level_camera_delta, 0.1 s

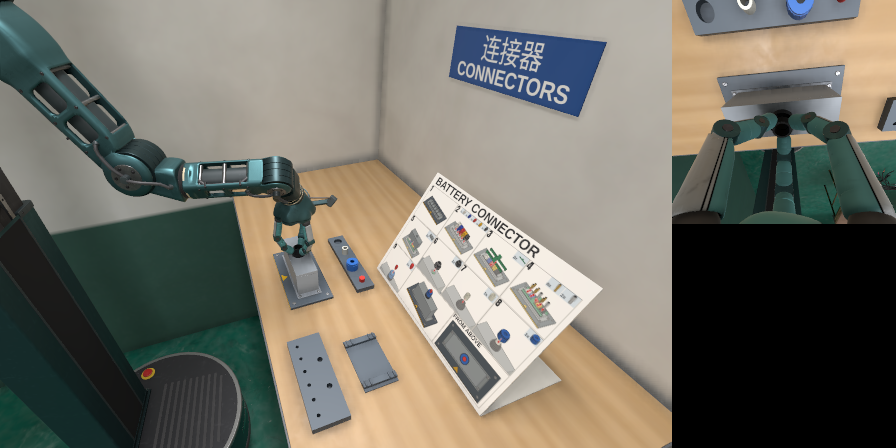R -107 532 678, 0 100 -1, -26 -1 -96, 18, tips 0 -18 153, 13 8 152, -16 9 153. Base. Camera 1432, -1 56 83, 100 2 0

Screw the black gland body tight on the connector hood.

R498502503501511500485t500524487i472484479m531482478 B500500500
